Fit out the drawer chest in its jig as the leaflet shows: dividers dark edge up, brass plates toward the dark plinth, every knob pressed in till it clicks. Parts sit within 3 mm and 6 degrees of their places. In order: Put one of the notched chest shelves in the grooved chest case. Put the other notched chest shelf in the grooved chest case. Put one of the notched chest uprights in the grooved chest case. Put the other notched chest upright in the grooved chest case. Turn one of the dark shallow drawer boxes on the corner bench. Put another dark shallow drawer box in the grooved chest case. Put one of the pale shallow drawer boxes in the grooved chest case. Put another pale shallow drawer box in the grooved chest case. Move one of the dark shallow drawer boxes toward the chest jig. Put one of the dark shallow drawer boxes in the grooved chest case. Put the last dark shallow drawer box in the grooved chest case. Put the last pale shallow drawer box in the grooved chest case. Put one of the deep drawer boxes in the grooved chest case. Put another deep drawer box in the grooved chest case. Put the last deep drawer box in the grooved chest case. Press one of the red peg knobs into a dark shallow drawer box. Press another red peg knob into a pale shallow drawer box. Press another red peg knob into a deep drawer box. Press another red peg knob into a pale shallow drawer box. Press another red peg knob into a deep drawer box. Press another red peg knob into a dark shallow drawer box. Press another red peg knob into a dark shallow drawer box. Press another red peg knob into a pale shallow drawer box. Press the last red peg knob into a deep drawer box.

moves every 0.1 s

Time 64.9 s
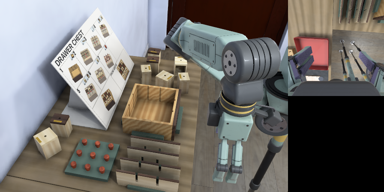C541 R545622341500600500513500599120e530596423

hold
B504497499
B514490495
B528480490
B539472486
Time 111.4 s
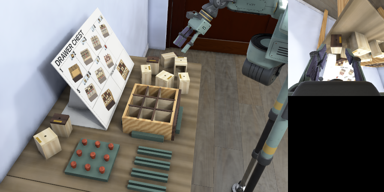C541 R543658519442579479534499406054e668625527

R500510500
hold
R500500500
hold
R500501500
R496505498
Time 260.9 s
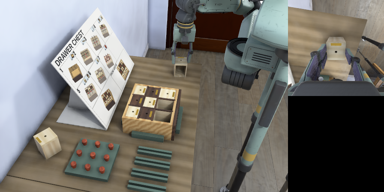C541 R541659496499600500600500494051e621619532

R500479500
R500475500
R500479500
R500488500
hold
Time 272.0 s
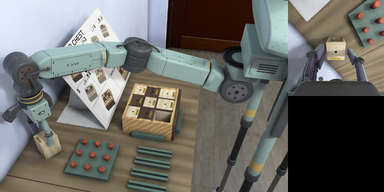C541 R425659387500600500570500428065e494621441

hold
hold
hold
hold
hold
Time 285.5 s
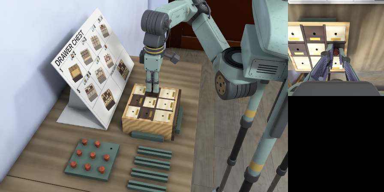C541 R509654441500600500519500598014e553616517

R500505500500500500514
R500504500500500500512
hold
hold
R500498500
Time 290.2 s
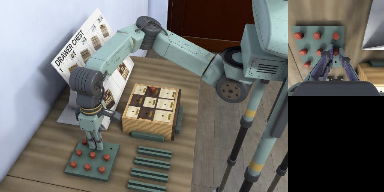C541 R464670389500600500519500598014e502617471

R500489500
R500479500
R501476500
R501480499
R500488500
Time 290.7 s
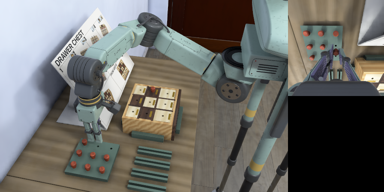C541 R464661389500600500519500598014e503613470

hold
hold
hold
R505497507
R511493517
R518488530
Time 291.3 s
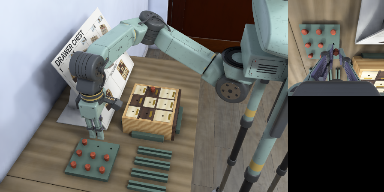C541 R466659392500600500519500598014e505612473

R524485539
R528483544
R529483546
R530487548
R531492550e540501540
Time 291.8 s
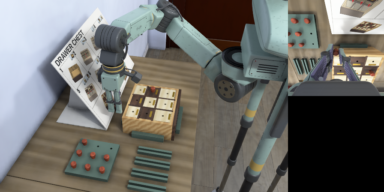C541 R480651415499600500519500598014e521610494

R531496549
R531498550
R529501546
R526502542
R518504528e530507518
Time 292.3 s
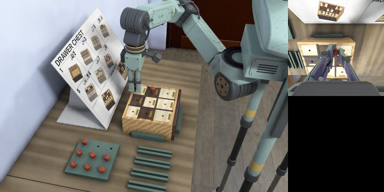C541 R495650439500600500519500598014e542616512

R510506516e522499510
R504505506
R501502502500501500500
hold
hold
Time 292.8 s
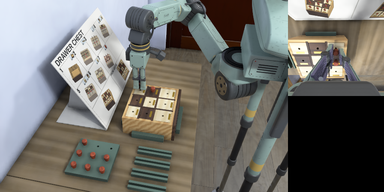C541 R498652443500600500520500598014e548615515

R500503500
R500507500500499500500
R500509500
R500508500
R500505500
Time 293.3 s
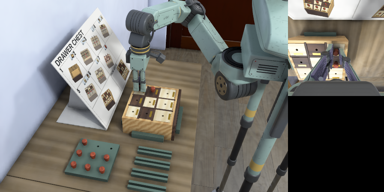C541 R498655443500600500519500598014e548617515

R500503500
R500499500
R500496500
R500496500
hold
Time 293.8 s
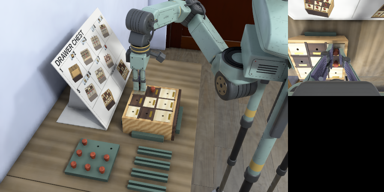C541 R498654443500600500519500598014e548617515

hold
R500502500
R500504500500500500514
R500504500500500500511
hold
hold
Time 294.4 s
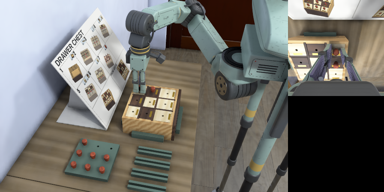C541 R498655443500600500519500598026e548617515

R500498500
R500490500
R498481497500500500503
R492483480
R486489461e470478476
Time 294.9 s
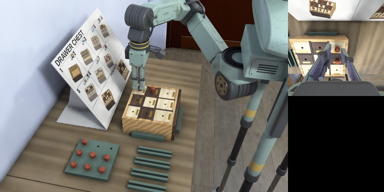C541 R497649441500600500520500598028e545614513

R481499449
R480504446
R479507445
R479507444e455498460
R479509444e453507458
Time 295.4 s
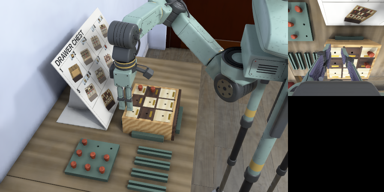C541 R487651413501600501519499598028e523606494

R480511446e460507458
R479514445
R480517447
R482518451
R484518456
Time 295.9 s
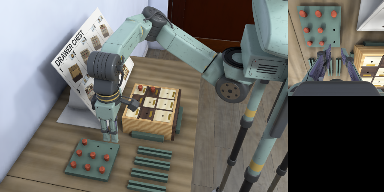C541 R477658386501600501519499598028e505609470

R488514469
R492510480
R496504491
hold
hold
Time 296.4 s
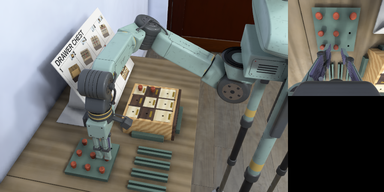C541 R473662376500600500519500598028e501611461

hold
R500510500
R500519500
R499521501
R500516501
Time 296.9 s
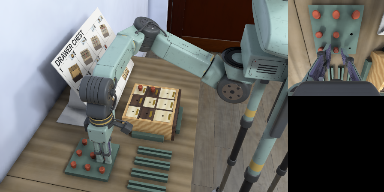C541 R473668376500600500519500598028e500614462

R500509500
hold
R500501500
R500500500500501500479
hold
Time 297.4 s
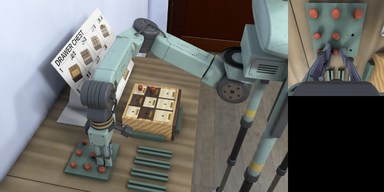C541 R473670376500600500520500598028e500615462

R500500500500500500500
hold
hold
hold
hold
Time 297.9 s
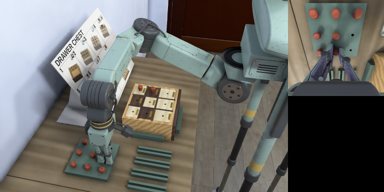C541 R473670376500600500520500598015e500615462

hold
R500498500
R500489500
R500478500
R500475500
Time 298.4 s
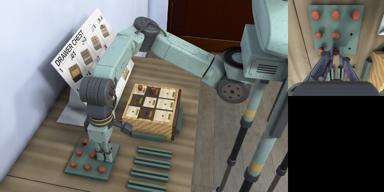C541 R473666376500600500520500598014e500613462

R500480500
R500488500
hold
hold
hold
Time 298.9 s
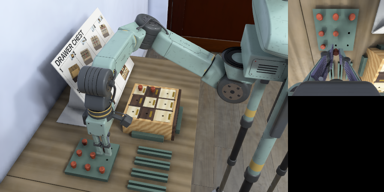C541 R473660376500600500520500598014e501610461

R507497507
R516494515
R526488526
R533485534
R539483540
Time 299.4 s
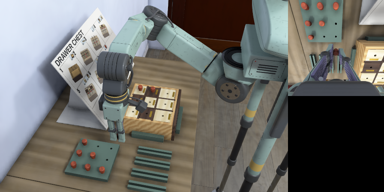C541 R484655388499600499520501598014e507608472

R541484541
R542487543e532495542
R542491543
R543495544
R542498542
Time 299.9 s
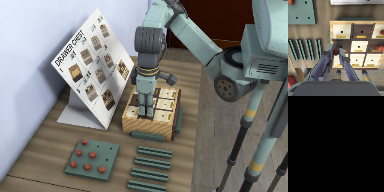C541 R506650410499600499520501598014e523607495

R541500541
R537502537
R526504526
R515506515
R506505506
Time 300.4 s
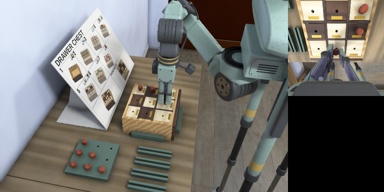C541 R520652424500600500520500598014e538614509

hold
R500500500
hold
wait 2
R500504500
R500507501
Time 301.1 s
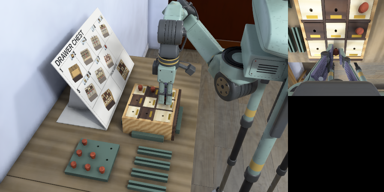C541 R520653424500600500520500598014e538615510

R500509501
R500508500e503501502
R500505500
hold
R500499500
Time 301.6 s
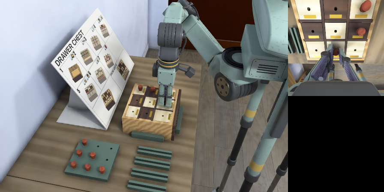C541 R520655424500600500520500598014e539616510

R500496500
R500496500
hold
hold
R500502500
R500504500500500500514
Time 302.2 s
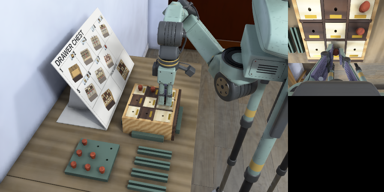C541 R520654424500600500520500598014e539615510

R500503500500500500512
R500501500
hold
R500499500
R500490500
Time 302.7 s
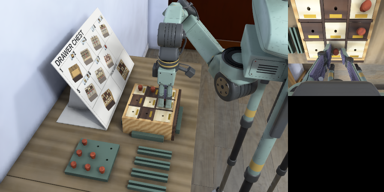C541 R520655424500600500520500598026e538616510

R496481498
R480482490
R462491482500500500506
R450500476
R447506474
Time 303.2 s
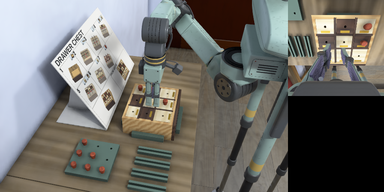C541 R507649418501600500520500598030e529611502

R446508474e469496471
R445508474500500501497
R445509474
R446511473
R446515474
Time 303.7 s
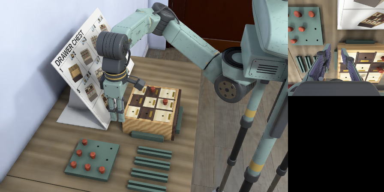C541 R479653404501600500520499598029e513611485

R448517475
R450518476
R455517478
R467513484
R479508490
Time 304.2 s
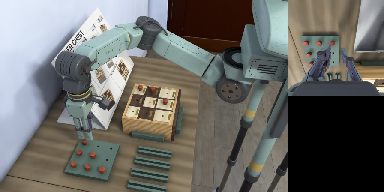C541 R456661393501600500520499598029e502616468

R490504495
hold
hold
hold
R500508500
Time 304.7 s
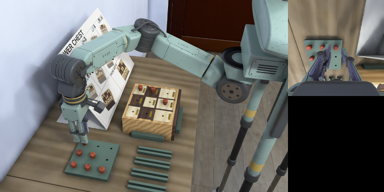C541 R453662391500600500520500598029e501617467

R500517500
R500521500
R500516500
R500509500
hold
